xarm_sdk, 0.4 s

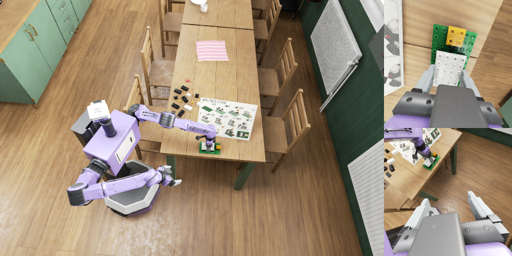R 502 -72 1092, 31 57 -76, 88 -48 0, 94. L 575 357 789, 1 0 -100, 35 -94 0, 63. Base. Camera 772 -557 2431, -19 51 -84, 91 40 4
right.set_servo_cartesian([502.5, -72.2, 1092.2, -180.0, -40.4, 61.4])
right.set_gripper_position(850)
left.set_servo_cartesian([574.7, 356.8, 788.5, 180.0, -0.4, 20.5])
left.set_gripper_position(566)
base.move(0.0, 0.0, 0.0)

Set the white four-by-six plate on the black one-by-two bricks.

right.set_servo_cartesian([505.6, -70.5, 1091.2, -179.9, -40.3, 61.3])
left.set_servo_cartesian([574.9, 356.8, 788.4, 180.3, 0.0, 20.5])
left.set_gripper_position(656)
base.move(0.1, 0.0, 0.0)
